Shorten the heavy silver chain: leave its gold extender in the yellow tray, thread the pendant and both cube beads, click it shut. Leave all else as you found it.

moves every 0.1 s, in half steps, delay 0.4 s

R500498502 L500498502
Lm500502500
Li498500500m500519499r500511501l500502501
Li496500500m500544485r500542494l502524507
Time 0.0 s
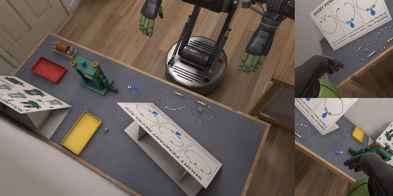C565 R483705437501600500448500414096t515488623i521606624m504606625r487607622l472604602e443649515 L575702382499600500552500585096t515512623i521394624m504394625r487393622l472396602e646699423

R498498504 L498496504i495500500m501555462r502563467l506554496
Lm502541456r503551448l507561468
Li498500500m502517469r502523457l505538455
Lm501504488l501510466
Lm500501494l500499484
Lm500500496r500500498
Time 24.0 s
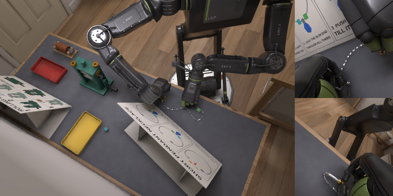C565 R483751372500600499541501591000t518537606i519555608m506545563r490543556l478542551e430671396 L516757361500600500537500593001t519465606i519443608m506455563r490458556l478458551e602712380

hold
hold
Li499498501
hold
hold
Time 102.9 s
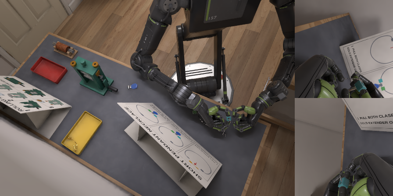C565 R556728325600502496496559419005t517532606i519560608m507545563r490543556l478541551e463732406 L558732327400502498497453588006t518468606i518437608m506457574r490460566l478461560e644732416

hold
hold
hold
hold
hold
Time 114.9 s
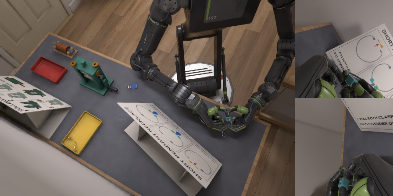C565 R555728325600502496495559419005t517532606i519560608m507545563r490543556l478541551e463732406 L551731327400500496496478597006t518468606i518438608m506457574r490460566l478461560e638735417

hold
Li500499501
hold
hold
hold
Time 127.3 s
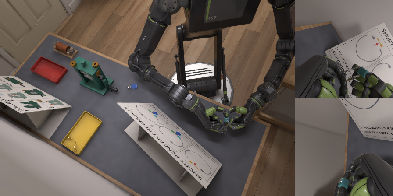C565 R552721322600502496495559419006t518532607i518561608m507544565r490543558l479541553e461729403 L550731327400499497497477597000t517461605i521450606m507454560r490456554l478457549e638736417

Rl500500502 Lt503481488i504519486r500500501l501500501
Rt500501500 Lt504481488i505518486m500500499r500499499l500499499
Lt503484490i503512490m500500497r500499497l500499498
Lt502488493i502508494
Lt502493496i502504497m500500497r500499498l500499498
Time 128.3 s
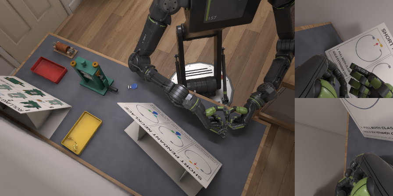C565 R552721322600502496495559419017t517524606i517570608m506544574r490540566l478539559e461729403 L550731327400499497497477597000t517460605i522451606m507456562r490457556l478458551e638736417

R456496504496496502500t500501500i500499500m500500501r500500501 L504482494520502499500t502490494i502509494r500501503
R462492506486486507500t500502499i500498499m500500499r500500499l501500500 L504476494526500497500t503483488i503515488m500500501r500500501l500500501
R476486507479480511500t501500500i500500501m500500501r500500501 L504474492530500495500t503483488i504515488m500499498r500499498l500499498
R490484507477476513500t500501500i500498500m500500499r500500499 L504476492532502496500t502488492i503511493m500500497r500499497
R498486510475474515500t500501501m500500501r500500501 L506476492526502497500t501492495i502507496m500500497l500499498
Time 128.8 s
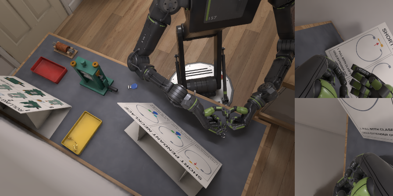C565 R548721322600502496495558419015t517526606i517568607m506544574r490540565l478539559e456727404 L551730326400499498498472596000t517461605i520449607m507456566r490458559l479460553e638734415

R500486510475474515500t500501500r499500500 L506482494520500499500t501497498i502502499m500500497r499499498l500499498
R502484510475476515500t500501500i500499500 L504488498512500499500t500502500i501498501m500499497r499499498
R502484510475476513500t500502499i500498499m500500499 Lm500499500r500500499
R503484510475476513500t501504499i501496499m500500497r500500498l500500498 L500498502502502500500t500502500m500500503r500501502l501501502
R505486510477476515500t500500501i500500501m499500500r501500500l500500501 Lt501495497i501504497m500501505r500502503l501502503
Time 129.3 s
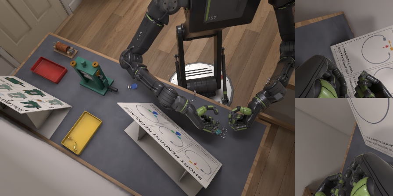C565 R543719324598514514507542409013t517527606i517566607m506543574r490540566l479539559e452721401 L552724324400503499498449586000t517460605i520450606m507456563r490457557l478458551e639731408

R505486510477474515500t500499501i500501501m500500501l500500501 L502498502500500500500t502486492i502512491r500501503l501501503
R503486510475474515500m500500502r500500501 Lt503482488i503516487m500500501r500500501l500500501
R503490512475476513500 Lt503487491i502512491m500500497r500499497l500499498
R503492514475476513500 Lt503491495i503509495r500499497
R503494516475474513500 Lt502496498i502504498m500500497
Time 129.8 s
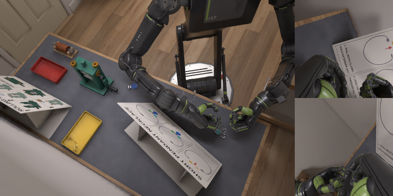C565 R543716327590531531524523406009t517530606i518564608m506543573r490540565l479539559e452717395 L552724324400504500498445583000t517460604i522449606m507456566r490458558l479459553e639730407

R501496516475474513500 Lt501501500i501500500m500499497r500499498l500499498
R499500518477476513500 Lt501503501i501498501m500499498
R497502520475476513500 Lt500503501m500500502r500500501l500500501
R497504522475474513500 Lt501500500i499500500m500501504r500501503l501501503
R497508524475474513500 Lt501490495i501509494m500501505r500501504l501502504
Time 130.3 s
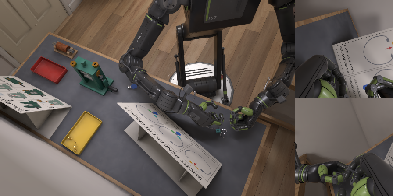C565 R543715330576550541544506411011t517528607i518565608m506543574r490540566l479539560e454715391 L552724324400504500498445584000t517459604i521450606m507456563r490457556l478459551e639730408

R495512524475474513500 Lt503483489i503516488m500500502r500501502l501501502
R493514526475474513500 Lt503483489m500499499r500500499l500499499
R491516528477474513500 Lt502487492i503512492m500500497r500499497l500499498
R491520530477476511500 Lt501491495i502508495m500500497l500499498
R488524531475474511500 Lt501496498i502504498m500500497r500499498l500499498
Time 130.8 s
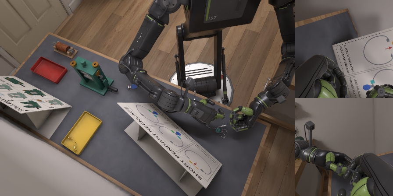C565 R542717336559568544564493423011t517528607i518565608m506543574r490540566l479539560e453713389 L552724324400504500498445584000t517461604i519449606m507456566r490458558l478459553e639730408

R488526533475474511500 Lt500501501i500500501m500499497r499499498l500499498
R486528533475474513500 Lm500499500r499500500l501500500
R486528533477474513500 Li499499500m500500503r500501502l501501502
R486528535477474511500 Lt501498499i501502498m500501505r500502504l501502504
R486528539475474511500 Lt502490494i503509493m500501505
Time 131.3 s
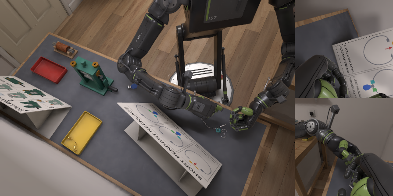C565 R538724343541583539581486443011t517528607i518565608m506543574r490540566l479539560e451713391 L552724324400504500498445584000t517460604i521449606m507455562r490457556l478458550e639730408

R486528541475474513500 Lt503483488i504515488m500500502r500500501l500500501
R484528543477476513500 Lt502485490i503513491m500500497r500499498l500499498
R484528547477476513500 Lt502489493i503509494m500500497
R483528553475476515500 Lt501494496i502505497m500500497r500499498l500499498
R483526557477476515500 Lt500499499i501500500m500500497r500499498l500499498
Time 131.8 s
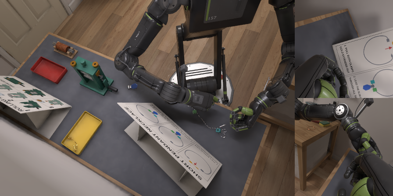C565 R533732351523594526594486468011t517528607i518565608m506543574r490540566l479539560e447712395 L552724324400504500498445584000t517460605i520450606m507456566r490458559l479460553e639730408

R483522557479478513500 Lt500502500i500498501m500499498r500499498
R485518551481480511500 Lm500500501r500500501l501501501
R488514539486486509500 Lm500500504r500501503l501501503
R493508526492492506500 Lt501494497i501505497m500501505r500502504l501501504
Lt502485492i502513491r500501502
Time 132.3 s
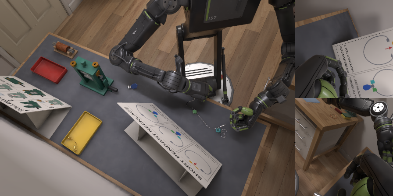C565 R528741364507599509599494492011t517528607i518565608m506543574r490540566l479539560e441710402 L552724324400504500498445584000t517460604i522450606m507456562r490457556l478458550e639730408

R500500504500498502500 Lt503481488i503516487m499500500r500500499l501500500
Lt502486491i501513491m500500497r500499497l500499498
R502498502 Lt502490495i502509494
Lt502495497i502505497m500500497r500499497l500500498
Lt501500500i501500500m500499497l500499498
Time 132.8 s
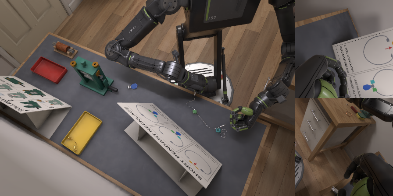C565 R525744371501600500600499501011t517528607i518565608m506543574r490540566l479539560e438708405 L552724324400504500498445584000t517459604i521450606m507456566r490458559l479459554e639730407

Lt501503501i500498501m500499498
Lm500500502r500500501l500500501
Lm500501504r500501503l501502503
Lt501494497i501506497m500501505r500501504l501502503
Lt502486492i502513491
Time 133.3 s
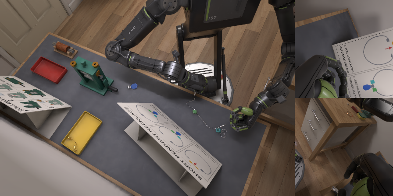C565 R525744371500600500600500501011t517528607i518565608m506543574r490540566l479539560e438708405 L552724324400504500498445584000t517460604i522449606m507455562r490457555l478458550e639730408

Lt503481488i503517487m500499500r499500500
R502512496500508500500 Lt502485491i501512491m500500497r499499497l500499498
R500530490498516500500 Lt502490494i502509494m500500497
R501542488500518500500 Lt502495497i502505497m500500497l500499498
R500544490500514500500 Lt501500499i501500499m500500497r500499498l500499498
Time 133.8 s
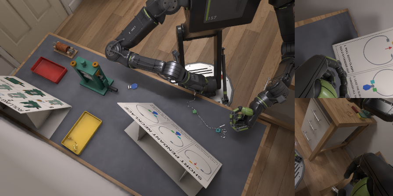C565 R525744371500600500600500501011t517528607i518565608m506543574r490540566l479539560e438708405 L552724324400504500498445584000t517460604i521450606m507456567r490458559l479460553e639730407

R502542494500510500500 Lt501503501i500498501m500499498
R502536498 Lm500500501r500500501l501500501
R502522502 Lm500500504r500501503l501501503
Lt501494497i501506496m500501505r500501504l501502504
Lt502485492i502513491
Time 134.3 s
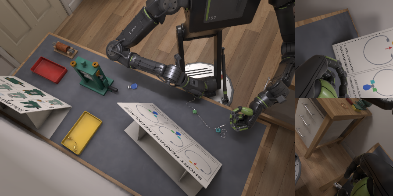C565 R525753368500600500599500489011t517528607i518565608m506543574r490540566l479539560e439712409 L552724324400504500498445584000t517460604i522449606m507456562r490457555l478458550e639730408

Lt503481487i502516487m500499500r500500499l501500500
Ri499501500 Lt502486491i501512491m500500497r500499497l500499498
R500502502 Lt502491494i502509494m500500497
R500504502 Lt502495497i502505497m500500497r500499498l500499498
R500504502t501500500 Lt501500500i501500500m500499497r500499498l500499498
